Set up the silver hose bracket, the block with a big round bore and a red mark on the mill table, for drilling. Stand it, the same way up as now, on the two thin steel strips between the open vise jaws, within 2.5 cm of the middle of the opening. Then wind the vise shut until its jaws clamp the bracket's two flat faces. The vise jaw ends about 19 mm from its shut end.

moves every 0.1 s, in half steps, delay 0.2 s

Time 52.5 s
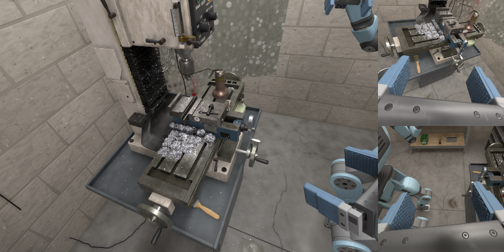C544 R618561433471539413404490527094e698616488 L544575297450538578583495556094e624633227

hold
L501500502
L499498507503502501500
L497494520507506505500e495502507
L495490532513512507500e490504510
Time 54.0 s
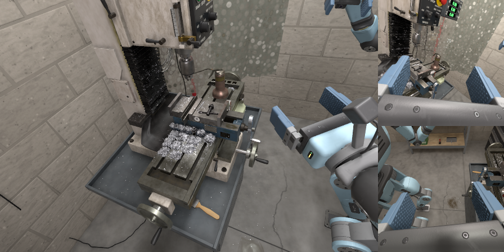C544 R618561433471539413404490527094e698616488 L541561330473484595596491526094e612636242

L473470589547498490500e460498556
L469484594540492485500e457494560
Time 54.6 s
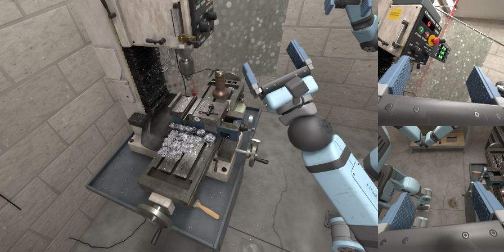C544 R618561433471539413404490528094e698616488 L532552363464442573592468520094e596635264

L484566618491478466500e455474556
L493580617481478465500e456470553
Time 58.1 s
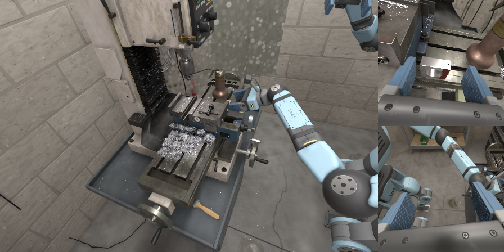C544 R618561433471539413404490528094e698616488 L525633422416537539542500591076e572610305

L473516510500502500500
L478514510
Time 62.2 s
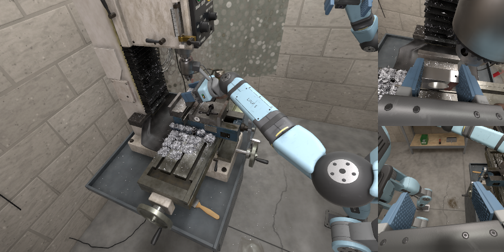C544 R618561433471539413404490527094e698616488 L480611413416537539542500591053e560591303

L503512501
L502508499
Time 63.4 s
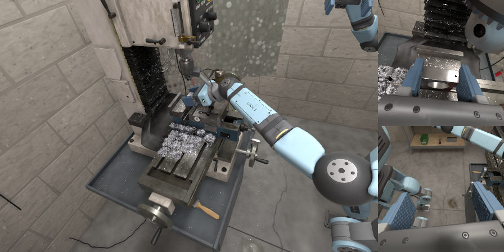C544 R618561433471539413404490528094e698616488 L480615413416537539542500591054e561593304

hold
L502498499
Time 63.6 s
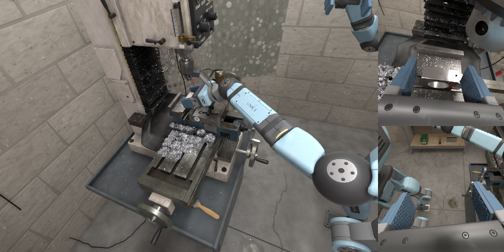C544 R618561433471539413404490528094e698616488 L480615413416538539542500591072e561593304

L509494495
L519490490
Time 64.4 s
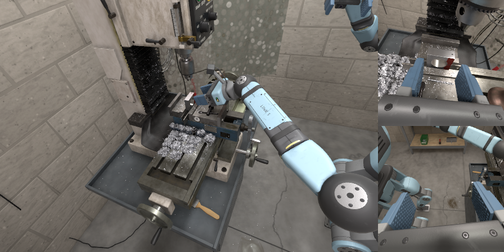C544 R618561433471539412404490527094e698616488 L496610406416538539542500591046e560596291

L587494460
L589496459499500498500
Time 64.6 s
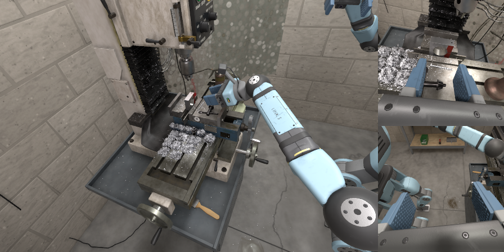C544 R618561433471538412404490527094e698616488 L503609402416538539542500591046e560597288

L589500459498500496500
L587504460497500495500
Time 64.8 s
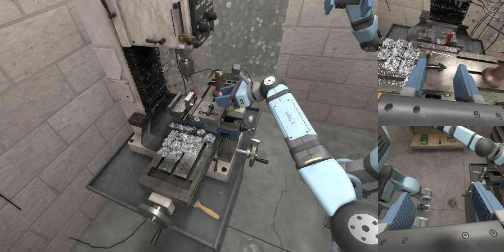C544 R618561433471539412404490527094e698616488 L516608397416538539543500590046e562600279

L587508460496500493500
L587514460495498491500
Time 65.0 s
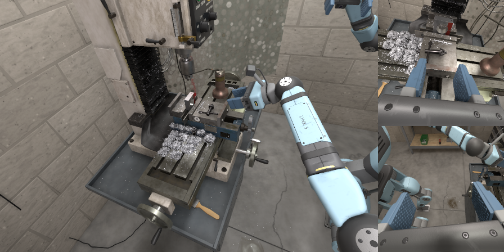C544 R618561433471539412404490527094e698616488 L525608392417540539543500590046e563602275

L584526462496498493500
L577540465496500493500
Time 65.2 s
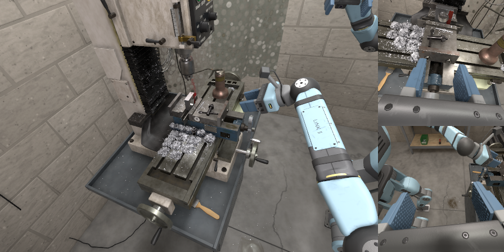C544 R618561433471539412404490527094e698616488 L535610388418543538542500591046e564604271

L556554474
L533564485
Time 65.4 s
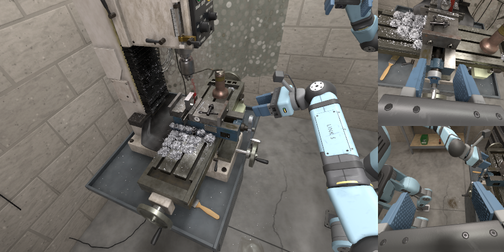C544 R618561433471539412404490527094e698616488 L544614384419546538542500591046e567607268

L516554491499500498500
L507534496
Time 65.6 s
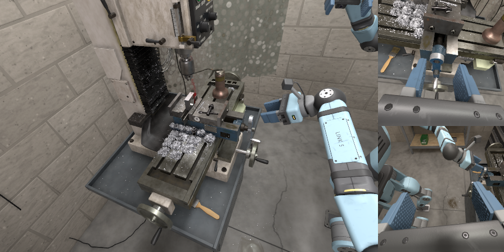C544 R618561433471539413404490527094e698616488 L548621382420546538542500591046e569610266

L504516498
hold
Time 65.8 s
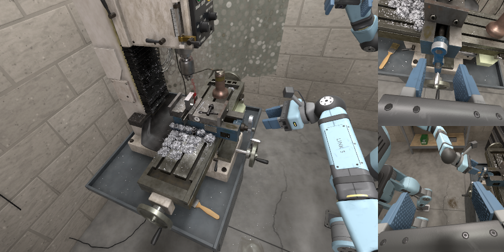C544 R618561433471539413404490527094e698616488 L549625381420547537542500591046e571611265

hold
hold
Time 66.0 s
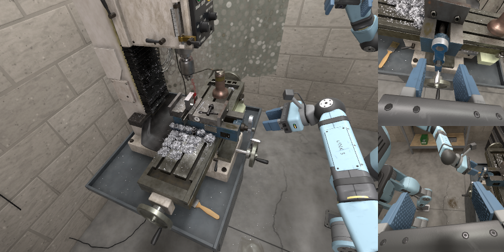C544 R618561433471539413404490527094e698616488 L549625381420547537543500591046e571612265

L503510501499500498500
L504524500498500496500
L507544501498500492500
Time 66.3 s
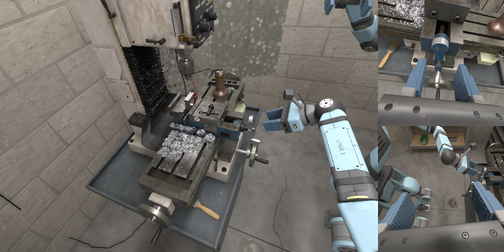C544 R618561433471539413404490527094e698616488 L549626381420547537542500591046e571612265

L510564501495500487500
L512582501492500486500
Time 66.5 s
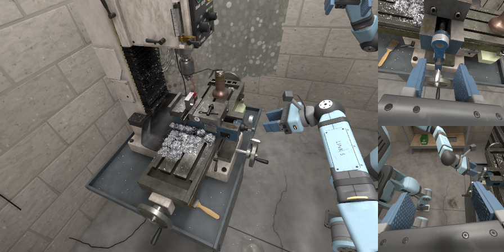C544 R618561433471539413404490527094e698616488 L550629381421549537543500590046e572613265

L512590501491500484500
L503588505494500485500
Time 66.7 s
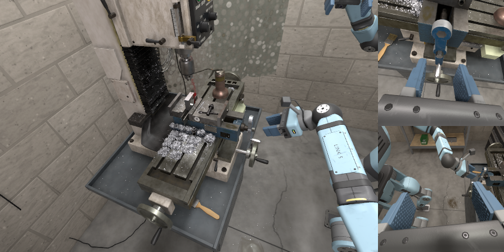C544 R618561433471539413404490528094e698616488 L551637381424554536543500591046e574616266

L488578511495500487500
L475558513495500491500
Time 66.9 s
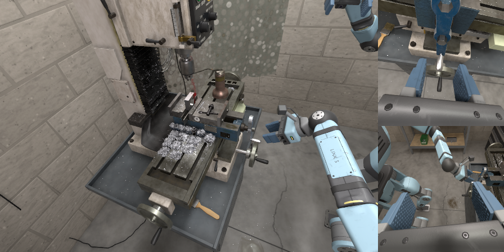C544 R618561433471539413404490528094e698616488 L552647382427559534542500591046e576618267

L469536514
L474520514499500498500
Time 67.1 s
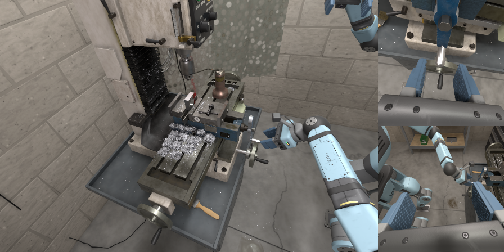C544 R618561433471539413404490528094e698616488 L550656383430563533542500591046e577619269

L479510511
hold
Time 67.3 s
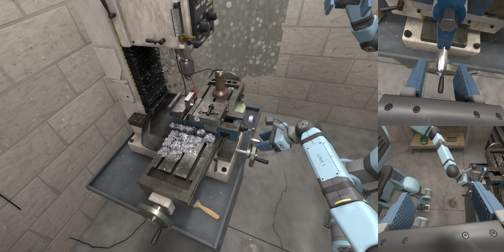C544 R618561433471539413404490528094e698616488 L546659385430564532542500591046e576619270

hold
L500500500500500500468
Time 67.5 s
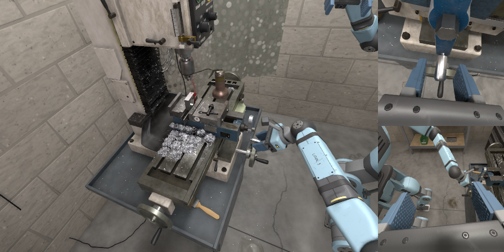C544 R618561433471539413404490527094e698616488 L544660386431564532542500591046e576619271

hold
hold
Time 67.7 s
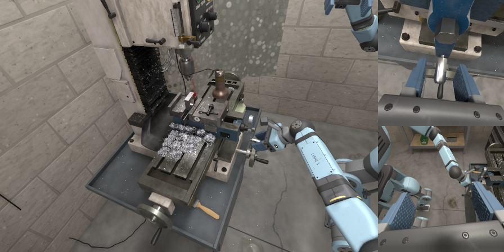C544 R618561433471539413404490528094e698616488 L544660386431564532542500591046e576619271

hold
hold
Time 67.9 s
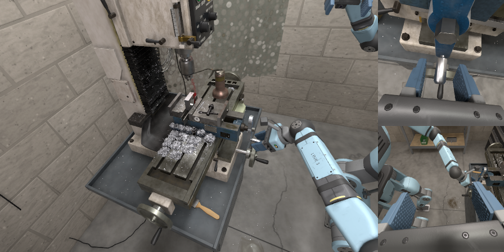C544 R618561433471539413404490528094e698616488 L544660386431564532542500591025e576619271

hold
hold
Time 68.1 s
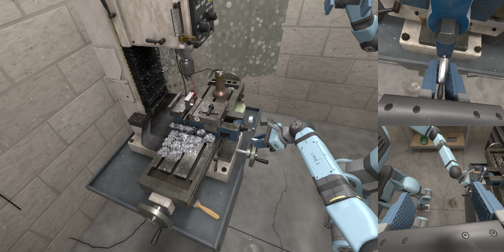C544 R618561433471539413404490528094e698616488 L544660386431564532542500591016e576619271

hold
L493502483
L484500466
L474490448500500500497
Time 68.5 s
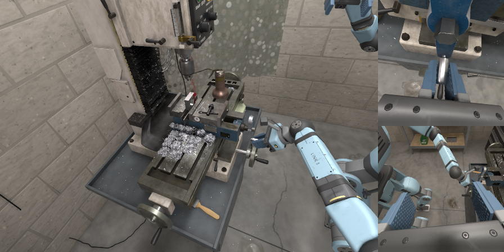C544 R618561433471539413404490527094e698616488 L544660385431564532542500591016e576619271

L469474435
L470456437
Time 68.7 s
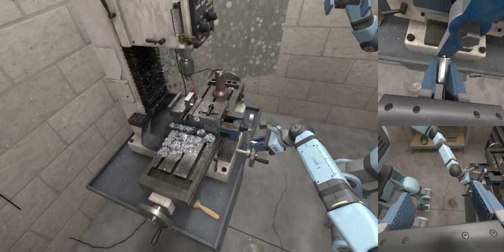C544 R618561433471538412404490528094e698616488 L541659379431564532542500591017e575617265

L477442449
L484430466
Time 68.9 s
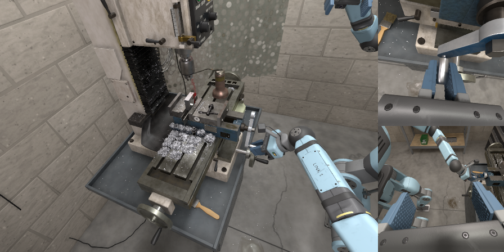C544 R618561433471539413404490528094e698616488 L538655372431564532542500591017e574614258

L490422482
L499420503
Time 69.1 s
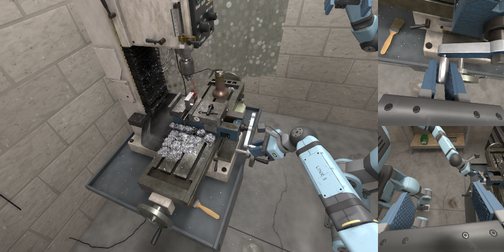C544 R618561433471538412404490528094e698616488 L537647369431564532543500590016e572610254

L506422519
L516430537
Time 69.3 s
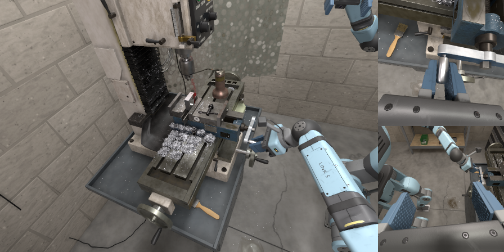C544 R618561433471538412404490527094e698616488 L537639369431565532543500590016e570607254

L524442553
L533462569
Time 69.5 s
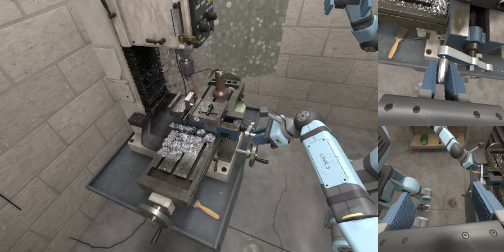C544 R618561433471539413404490527094e698616488 L538633371431565532542501591016e569606256

L538484579
L538506579
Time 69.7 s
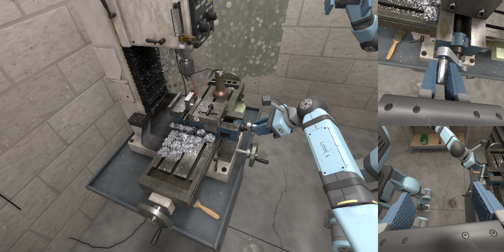C544 R618561433471539413404490527094e698616488 L540628377431565532542501591017e567605261

L535524574
L531544565
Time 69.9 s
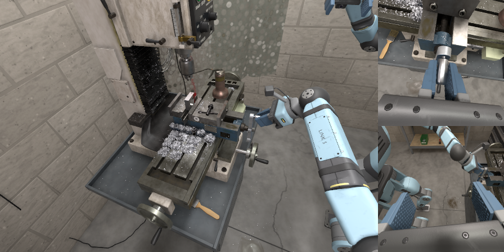C544 R618561433471539413404490527094e698616488 L545627388430564532542501591017e567608274

L524558553
L517570536
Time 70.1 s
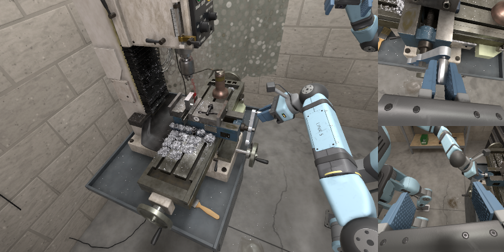C544 R618561433471539413404490527094e698616488 L548632395430564532542501591017e568610281

L510576519
L503578501
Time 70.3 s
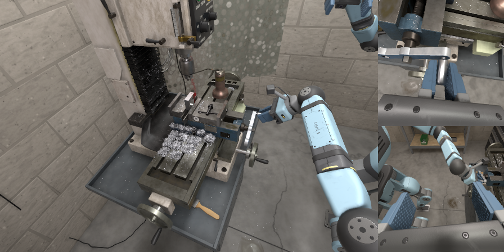C544 R618561433471539413404490527094e698616488 L550639399430564532542501591016e571613285

L497574486
L489570467
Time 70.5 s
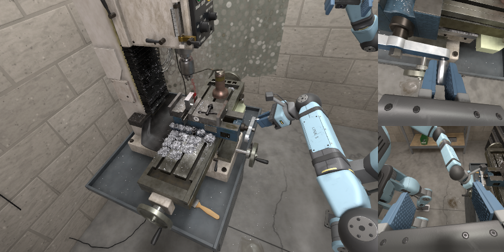C544 R618561433471539413404490527094e698616488 L550646398430564531542501591016e572615285

L481558453
L475538445
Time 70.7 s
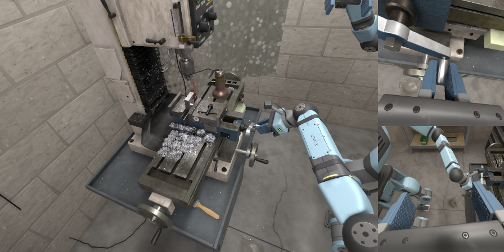C544 R618561433471539413404490528094e698616488 L548655395430564532542501591017e574618280

L476518447
L482504458
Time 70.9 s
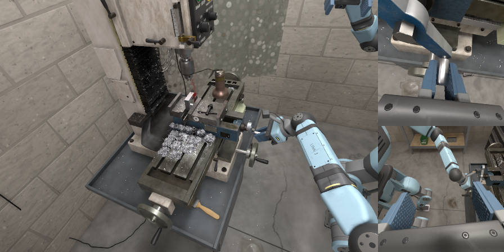C544 R618561433471538412404490528094e698616488 L546659389431564532542500591017e574618275

L487498471
L491496480
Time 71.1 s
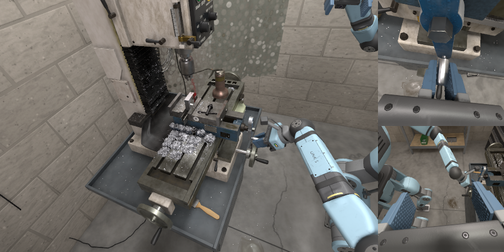C544 R618561433471539413404490528094e698616488 L544660385431564532543500590017e574617271

L491496484
L492496486
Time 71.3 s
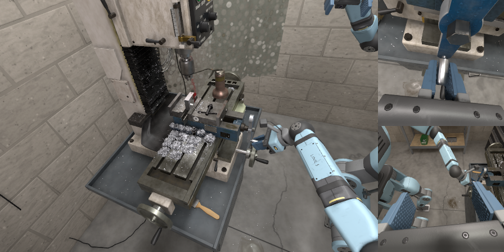C544 R618561433471538412404490528094e698616488 L543660384431564532543500590017e574617270

hold
hold
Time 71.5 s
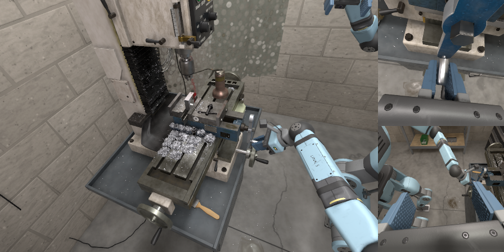C544 R618561434471538412404490528094e698616488 L543660383431565532543500590017e574616269

hold
L494496489501498502529
hold
